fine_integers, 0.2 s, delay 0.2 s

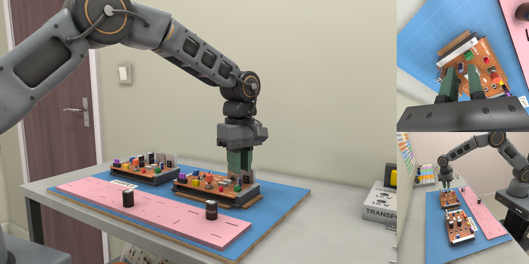R 545 -262 100, 0 0 -100, -82 57 -1, 20. Base. Camera -141 -496 306, 88 44 -17, 44 -90 -1
54454,-26164,9958,-14469,27851,-65,1975,0,0,0

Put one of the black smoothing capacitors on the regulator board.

45819,-25261,9500,-3434,31286,49,3422,1,0,-2
